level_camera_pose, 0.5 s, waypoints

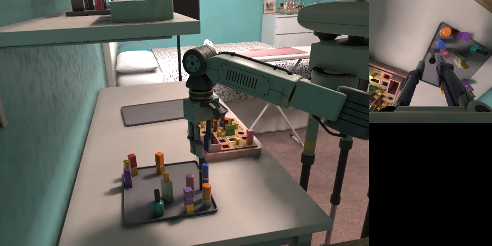R 33 401 757, 0 100 1, -81 1 -59, 27. Base. Camera 1344, -2 39 92, 100 4 0
R508600439500600501419501441027 B500500500

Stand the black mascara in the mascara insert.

R508611438500600500419500441027
